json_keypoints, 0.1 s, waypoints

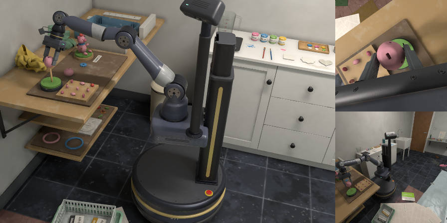R 706 61 162, 22 45 -87, 90 -44 0, 51. Base. Camera -21 1722 1095, 6 -82 -57, -99 -10 5
{"arm": {"points": [679.7, 6.7, 266.2, 674.0, 76.3, 162.3, 738.0, 45.1, 162.3]}, "base": [0.0, 0.0, 0.000]}

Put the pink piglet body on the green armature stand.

{"arm": {"points": [679.8, 4.1, 245.6, 677.4, 72.6, 141.8, 735.9, 43.4, 141.7]}, "base": [-0.2, -0.2, 0.001]}
